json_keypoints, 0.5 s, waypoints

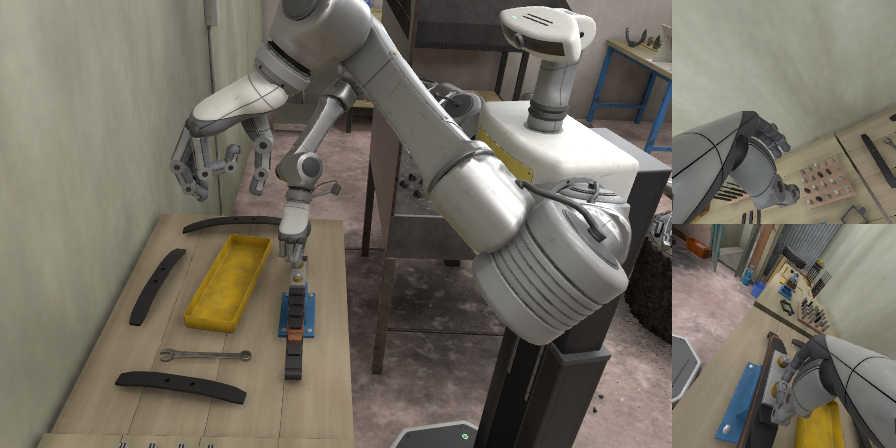R 462 -258 149, 0 0 -100, 38 93 0, 4, tips 17 37 122, 19 68 124, 7 47 80, -11 44 72. L 621 234 623, 0 0 -100, -100 0 0, 49, tips 13 -18 134, 25 -83 135, 6 -83 135, -11 -44 71. Base. Camera 623 850 939, -19 -83 -52, -98 19 5
{"right": {"points": [462.1, -257.8, 268.6, 457.3, -269.4, 148.6, 466.5, -246.9, 148.5], "thumb": [17.4, 36.6, 122.5], "index": [18.6, 67.6, 123.6], "middle": [6.6, 46.6, 80.0], "ring": [-11.1, 43.7, 71.6]}, "left": {"points": [621.5, 233.4, 743.1, 586.5, 233.5, 623.2, 655.8, 233.6, 623.0], "thumb": [13.2, -18.0, 134.1], "index": [25.4, -83.4, 135.4], "middle": [6.4, -83.4, 135.3], "ring": [-10.7, -43.6, 71.3]}, "base": [0.0, 0.0, 0.000]}

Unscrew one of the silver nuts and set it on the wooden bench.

{"right": {"points": [462.5, -256.0, 268.8, 466.3, -265.8, 148.9, 458.4, -247.2, 148.8], "thumb": [18.5, 48.4, 117.8], "index": [20.4, 53.6, 118.5], "middle": [6.6, 46.6, 75.4], "ring": [-11.0, 43.7, 66.2]}, "left": {"points": [621.2, 232.7, 743.3, 586.3, 232.9, 623.4, 655.5, 232.9, 623.3], "thumb": [12.8, -18.2, 134.1], "index": [25.6, -83.3, 135.5], "middle": [6.4, -83.6, 135.4], "ring": [-10.5, -43.6, 71.9]}, "base": [0.1, 0.0, 0.000]}
